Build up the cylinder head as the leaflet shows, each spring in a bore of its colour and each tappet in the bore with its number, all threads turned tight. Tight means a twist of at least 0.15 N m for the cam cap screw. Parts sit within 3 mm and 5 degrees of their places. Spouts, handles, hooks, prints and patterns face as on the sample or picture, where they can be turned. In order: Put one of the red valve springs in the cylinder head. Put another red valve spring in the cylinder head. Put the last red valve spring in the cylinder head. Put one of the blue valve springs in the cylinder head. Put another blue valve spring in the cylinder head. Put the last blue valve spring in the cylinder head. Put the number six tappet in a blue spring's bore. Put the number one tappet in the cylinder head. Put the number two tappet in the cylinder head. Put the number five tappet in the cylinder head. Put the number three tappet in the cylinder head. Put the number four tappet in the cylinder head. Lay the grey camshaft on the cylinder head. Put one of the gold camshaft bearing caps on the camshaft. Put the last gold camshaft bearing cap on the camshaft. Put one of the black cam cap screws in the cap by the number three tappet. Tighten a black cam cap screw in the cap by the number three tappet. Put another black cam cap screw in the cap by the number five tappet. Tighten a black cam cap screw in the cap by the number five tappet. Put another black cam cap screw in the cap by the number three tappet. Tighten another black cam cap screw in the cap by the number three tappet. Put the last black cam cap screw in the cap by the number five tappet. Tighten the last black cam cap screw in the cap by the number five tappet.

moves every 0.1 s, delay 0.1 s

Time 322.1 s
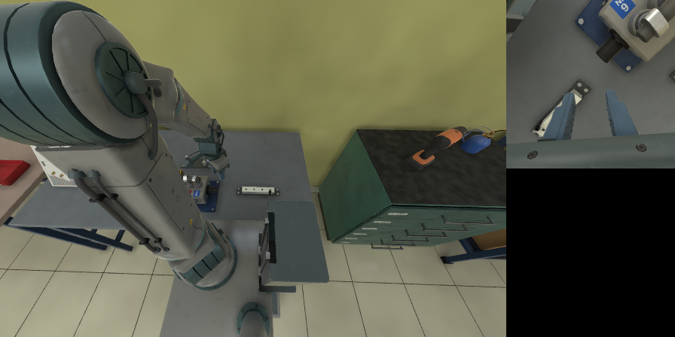C554 R471643345500600500419500559034e463519288 E411554

R553506503500466499500
R553508502500465499500
R553510502500465499500
R552515503500463499500
R549521502500460500500
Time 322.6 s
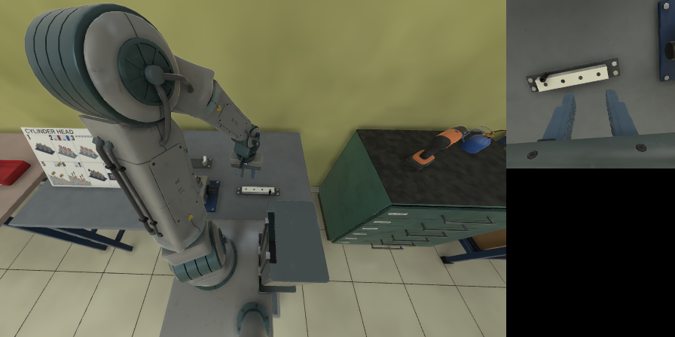C554 R497647346500600500400500507034e465522298 E411554

R544529501500458500500
R539535501500457499500
R529542501500458499500
R520546501500461500500
R511540500500469500500
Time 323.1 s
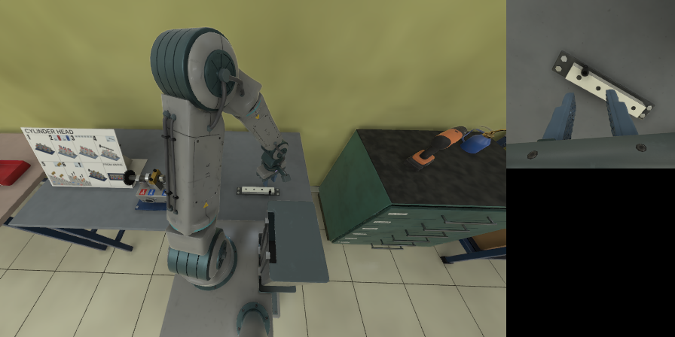C554 R519664348500600500423500436034e482531317 E411554

R504528500501479499500
R500514500501489499500
hold
R500500500
hold
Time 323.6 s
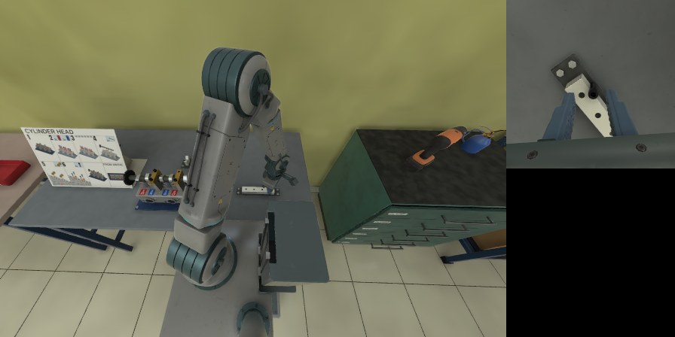C554 R521677348501600500449500414034e493538324 E411554

hold
hold
R498507500
R497513500
R497516500
R498514500
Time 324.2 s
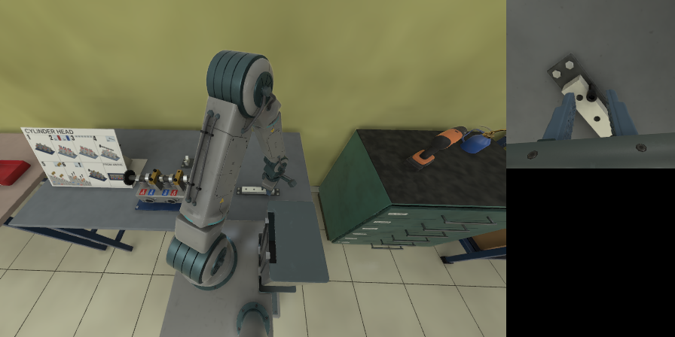C554 R521681348501600500448500414034e495540325 E411554

R499508499
R500502500
R500500500
hold
R500500500500500501466
hold
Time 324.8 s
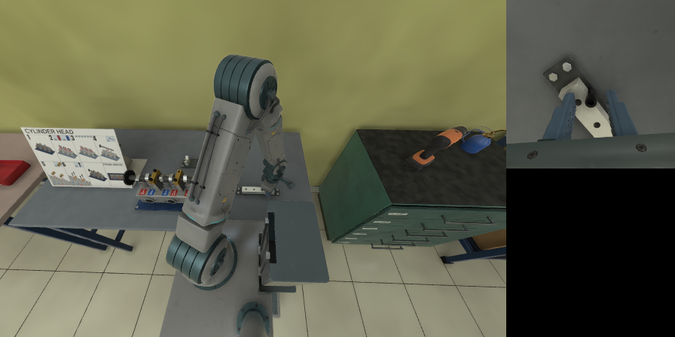C554 R520684348500600500449500414034e497542327 E411554

hold
hold
hold
hold
R500489500
R499477500500499500500
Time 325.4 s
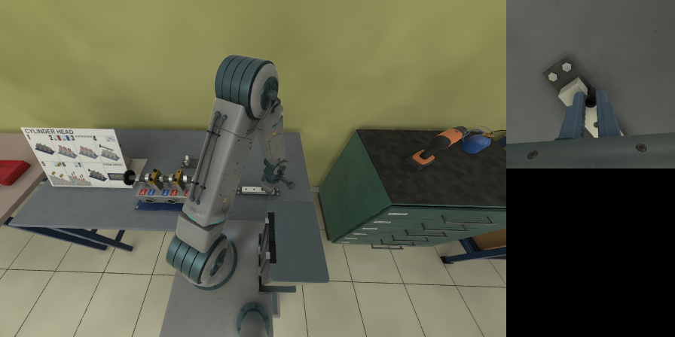C554 R520684348500600500448500414012e497542327 E411554

R493468500500491500500
R486464501500481500500
R473464502500473500500
R462467502500470500500
R456472503500469500500
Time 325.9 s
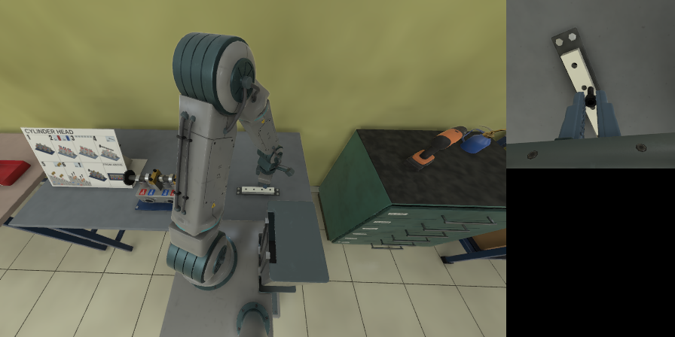C554 R512666348500600500477500403012e486531316 E411554

R453475503499469500500
R452477502499470500500
R452478503500470500500
R452479503500470501500
R451479503500471501500
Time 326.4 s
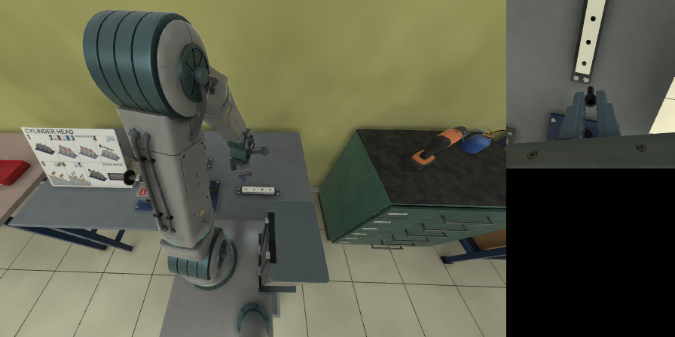C554 R487653349501600500533500406012e473523301 E411554

R451479503500471501500
R451479503500471500500
R451479503500471500500
R451479503500471501500
R452480503500471501500
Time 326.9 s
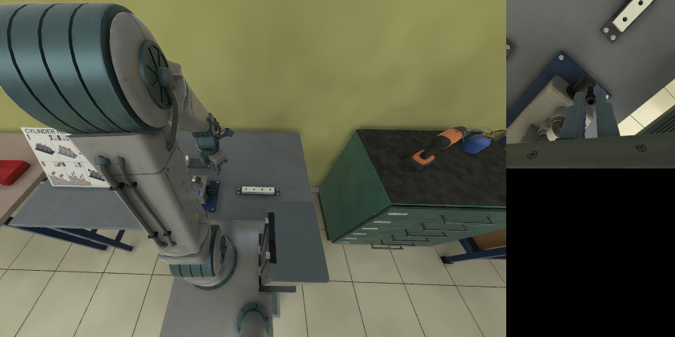C554 R460641351501600500578500437011e466520290 E411554

R452480503500470501500
R450481503500469500500
R449484503500467500500
R450491503500464500500
R453498503500462501500
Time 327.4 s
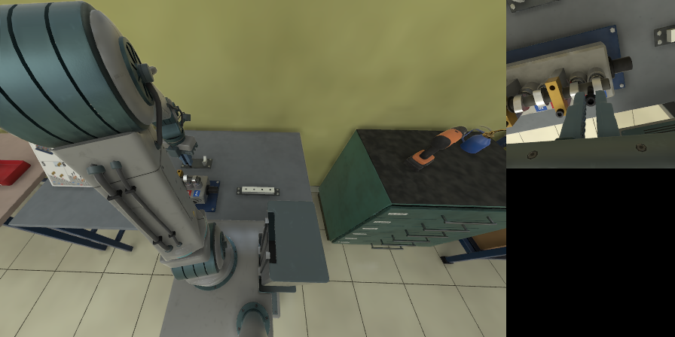C554 R433632352501600501600499491011e462519287 E411554

R466508502500468501500
R482515501500477501500
R494512501500488501500
R499504500500496500500
hold
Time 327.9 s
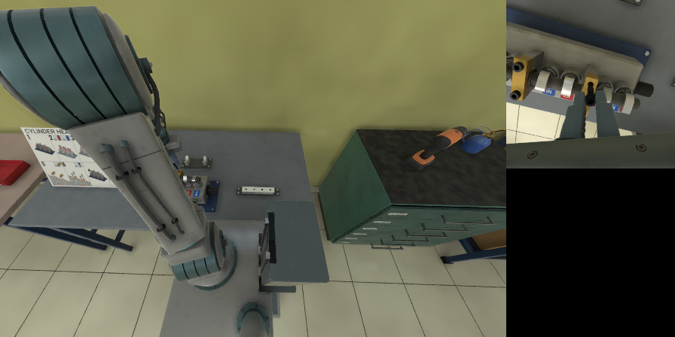C554 R421636352500600500594500534011e458521295 E411554

R500500500
R500501500
R500505500499500500500
R501509499498500499500
R501511500
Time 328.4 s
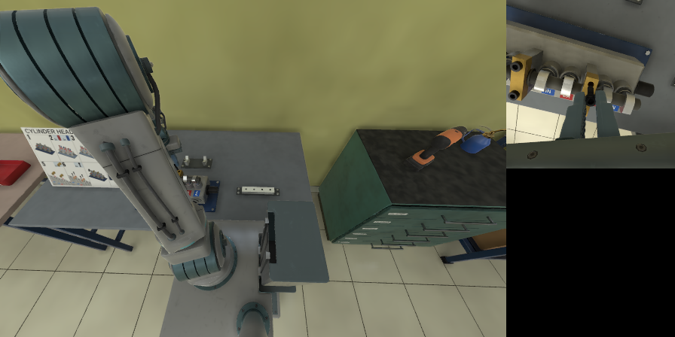C554 R421637352500600499594500534011e458522296 E411554

R500510500
R500509499
R500509499
R500510500
R500510500
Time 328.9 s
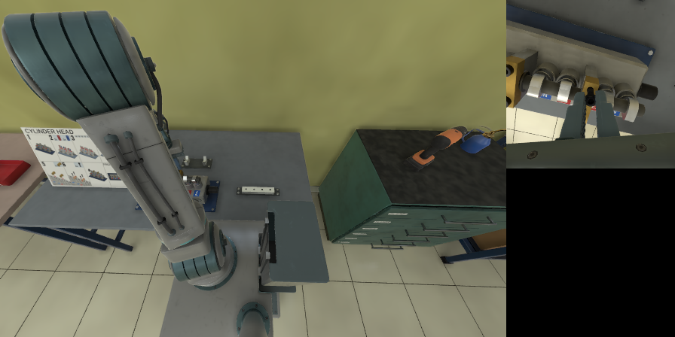C554 R421643352501600499594500534011e457523300 E411554

R499508500501500501500
R499506500502500501500
hold
hold
R501503499500524500500
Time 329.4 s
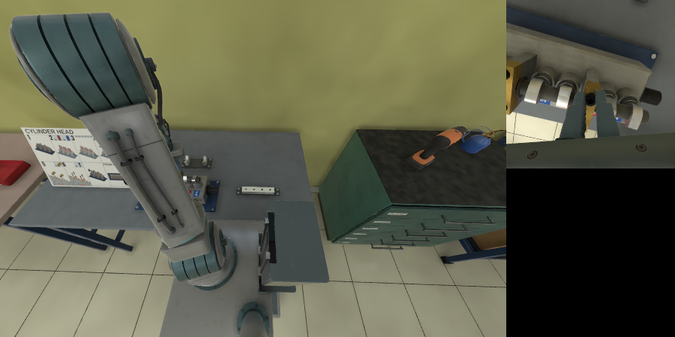C554 R420645352500600500594500534011e456524302 E411554

R501503500500547500500
R501503500499557500500
R500503500499558500500
R500503500500558500500
R500504500500558500500
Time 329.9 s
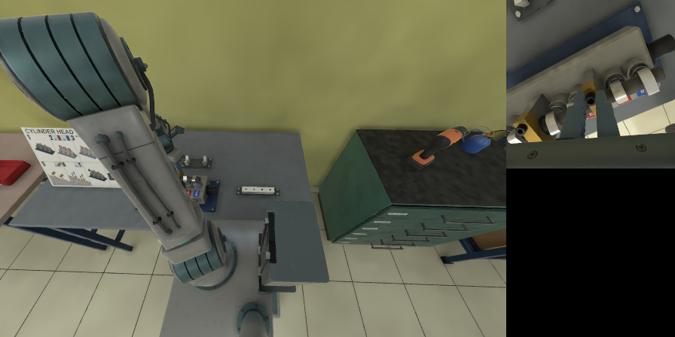C554 R420645352500600500581501442011e453523300 E411554

R500504500500558500500
R500504500500558500500e495501500
R500504500500558500500e495501500
R500504500499558500500e493502500
R500504500499558500500
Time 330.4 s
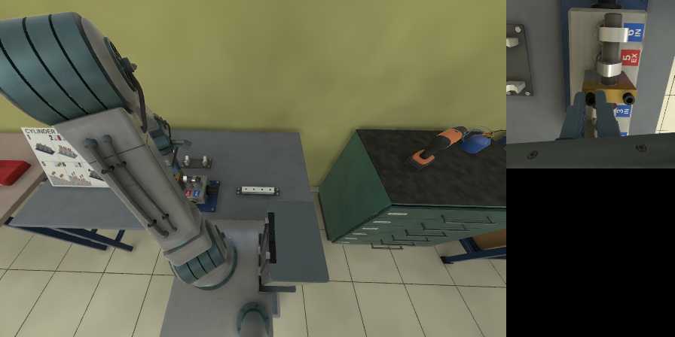C554 R421645352500600501500501400011e451523298 E411554

R500504501500559500500
R500504501500559500500
R500504501500558500500
R500504501500558500500
R500504501500558500500
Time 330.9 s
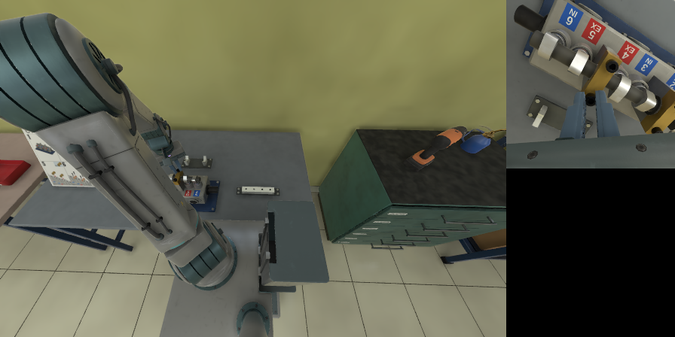C554 R421645352500600500408500462011e446524296 E411554

R500504501500558500500
R500504501500558500500
R500504501500558500500
R501504501500559500500
R501505501500559500500
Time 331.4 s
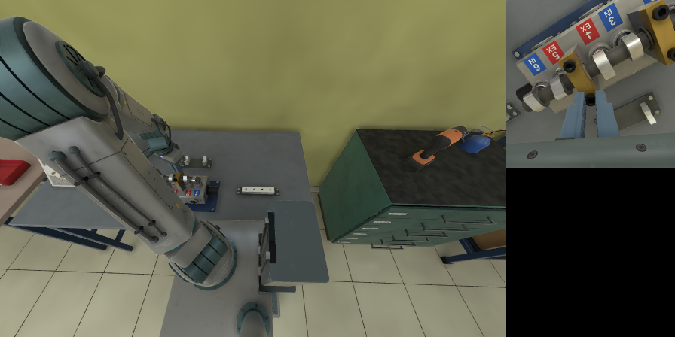C554 R420645352500600500415500553011e443524294 E411554

R501505501500558500500
R501505501500558500500
R501505501500558500500
R501505501500558500500
R501505501500558500500e486504497
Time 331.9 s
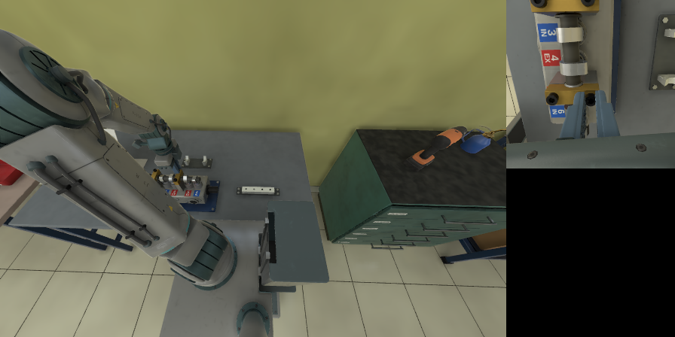C554 R420645352500600500506500600011e437525292 E411554

R501505500500558500500e485505497
R501505500499559500500e482506495
R501505500499559499500e479508494
R501505500500554499500e471512491
R501505500500534499500e475510492
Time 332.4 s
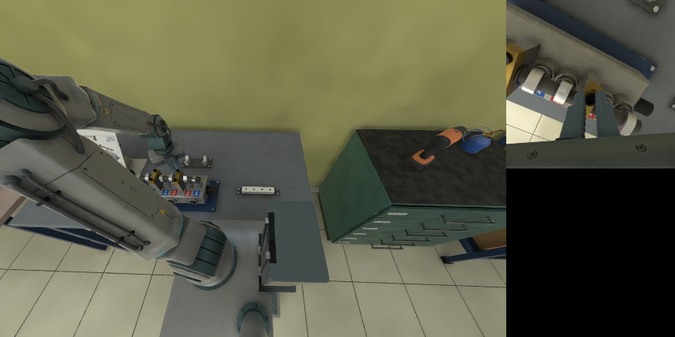C554 R420645352500600500590500543011e429527288 E411554

R501505500500513499500e486506497
R501505500500503500500
hold
R501505500500500500511
hold
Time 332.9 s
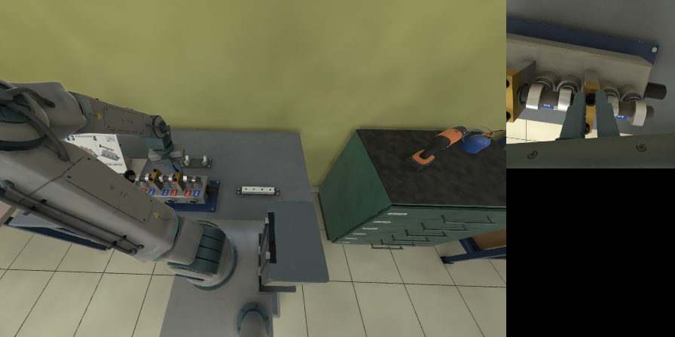C554 R420646352500600501597500524011e424529286 E411554

hold
hold
hold
hold
R500500500500476500500
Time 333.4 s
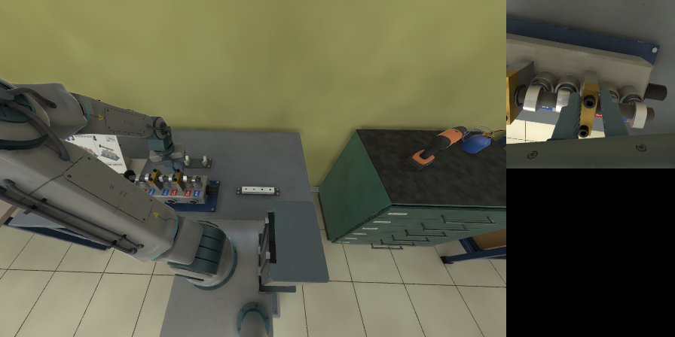C554 R421647352500600500597500524022e423530286 E411554

R500500500500452500500
R500499500500443500500
R500499500500442500500
R499500500500442500500
R500500500500442500500
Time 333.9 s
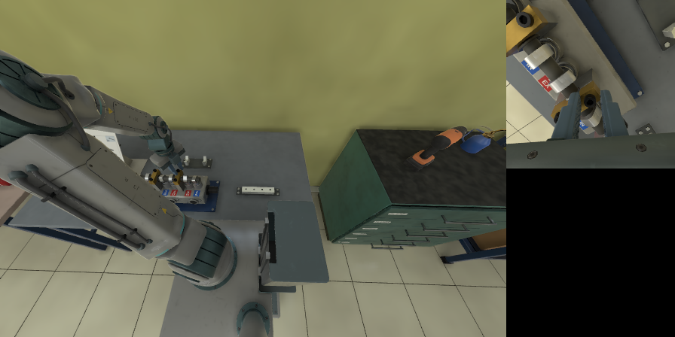C554 R421647352500600500543500590022e431527289 E411554

R500500500500442500500
R500500500500442500500
R500500500500442500500
R500500500500442500500
R500500500500442500500
